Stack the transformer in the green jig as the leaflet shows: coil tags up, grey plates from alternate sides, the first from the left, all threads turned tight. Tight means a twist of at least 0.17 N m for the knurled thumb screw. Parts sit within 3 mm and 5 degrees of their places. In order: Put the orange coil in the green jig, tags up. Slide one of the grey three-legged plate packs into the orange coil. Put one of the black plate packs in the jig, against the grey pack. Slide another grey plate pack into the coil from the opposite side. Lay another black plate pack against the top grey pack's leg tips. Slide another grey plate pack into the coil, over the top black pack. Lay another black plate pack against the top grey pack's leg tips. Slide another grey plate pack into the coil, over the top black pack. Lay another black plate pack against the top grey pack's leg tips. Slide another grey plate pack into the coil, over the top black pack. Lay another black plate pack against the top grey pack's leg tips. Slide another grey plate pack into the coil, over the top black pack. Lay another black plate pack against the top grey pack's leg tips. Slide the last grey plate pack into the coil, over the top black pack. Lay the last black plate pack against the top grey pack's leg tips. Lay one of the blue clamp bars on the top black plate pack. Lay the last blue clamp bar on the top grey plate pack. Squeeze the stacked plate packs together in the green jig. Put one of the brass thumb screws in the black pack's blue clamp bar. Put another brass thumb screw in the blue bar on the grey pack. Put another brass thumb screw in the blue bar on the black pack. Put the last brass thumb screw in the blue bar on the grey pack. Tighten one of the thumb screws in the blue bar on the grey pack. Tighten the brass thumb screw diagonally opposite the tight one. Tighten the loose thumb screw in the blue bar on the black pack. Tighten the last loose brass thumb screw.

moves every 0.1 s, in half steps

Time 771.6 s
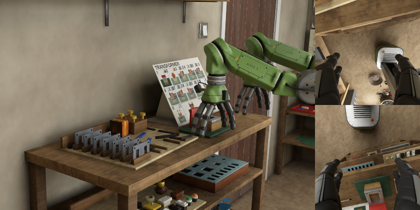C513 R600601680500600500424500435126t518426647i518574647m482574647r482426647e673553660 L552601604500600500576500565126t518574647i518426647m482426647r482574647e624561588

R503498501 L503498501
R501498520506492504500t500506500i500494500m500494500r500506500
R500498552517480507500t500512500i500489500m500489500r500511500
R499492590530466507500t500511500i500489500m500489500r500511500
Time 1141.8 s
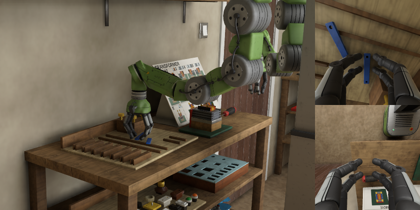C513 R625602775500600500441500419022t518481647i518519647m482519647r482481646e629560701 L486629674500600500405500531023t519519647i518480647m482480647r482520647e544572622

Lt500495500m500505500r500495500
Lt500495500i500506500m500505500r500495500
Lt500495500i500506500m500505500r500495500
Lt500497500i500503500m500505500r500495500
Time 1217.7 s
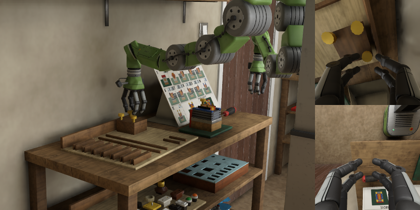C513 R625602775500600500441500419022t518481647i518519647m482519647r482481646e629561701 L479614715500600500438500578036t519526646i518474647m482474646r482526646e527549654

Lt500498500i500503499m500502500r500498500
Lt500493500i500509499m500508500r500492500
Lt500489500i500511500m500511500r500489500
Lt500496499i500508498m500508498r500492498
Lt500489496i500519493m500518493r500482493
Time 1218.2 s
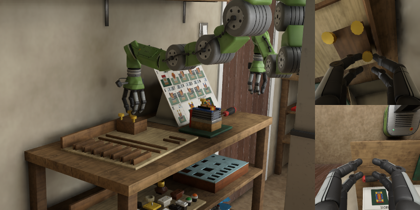C513 R625602775500600500441500419022t518481647i518519647m482519647r482481646e629561701 L479614715500600500438500578022t519519646i518481647m482483646r482517646e527549654

Lt500481491i500530485m500526487r500474487
Lt500479490i500529485m500523487r500477487
Lt500477490i500530485m500518491r500482491
hold
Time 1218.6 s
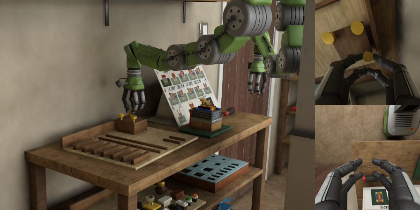C513 R625602775500600500441500419022t518481647i518519647m482519647r482481646e629561701 L479614715500600500438500578019t519518645i518483645m482495641r482505641e527549654

hold
L500490496i500531485
L500478496
L501464497
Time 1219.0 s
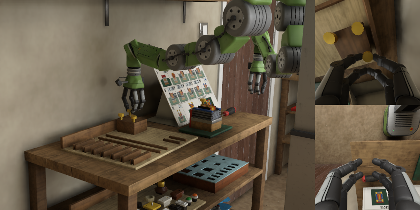C513 R625602775500600500441500419022t518481647i518519647m482519647r482481646e629561701 L479612715500600500438500578018t519517646i518483646m482495642r482505642e527548654

L503452496
L503438496
L503430496500496500500
L510426497500484500500e501474506
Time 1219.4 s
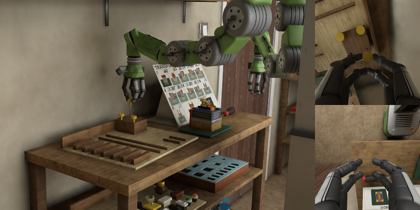C513 R625602775500600500441500419022t518481647i518519647m482519647r482481646e629561701 L479602715500600500437500578018t519517646i518483646m482495642r482505642e527545654

L519428497500472500500e504478507
L538432499499456498500
L555444499499442498500
L574460500499432498500
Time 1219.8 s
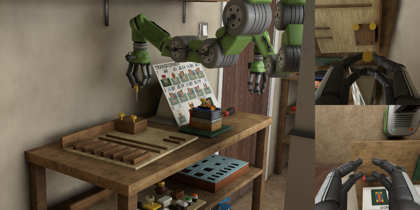C513 R625602775500600500441500419022t518481647i518519647m482519647r482481646e629561701 L487585716499600501415499553018t519517646i518483646m482495642r482505642e531541654

L589476502499426498500
L596492503499422498500
L598502502499424498500
L598510502499424498500
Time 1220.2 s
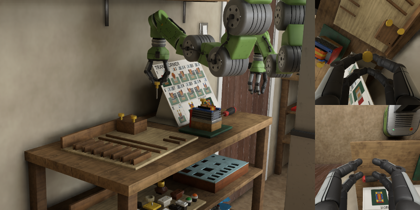C513 R625602775500600500441500419022t518481647i518519647m482519647r482481646e629561701 L507582717499600501400499499018t519517645i518483646m482495642r482505642e543540651

L598514502498424496500
L598514503498424496500
L598514502499424498500
L588514500499432498500
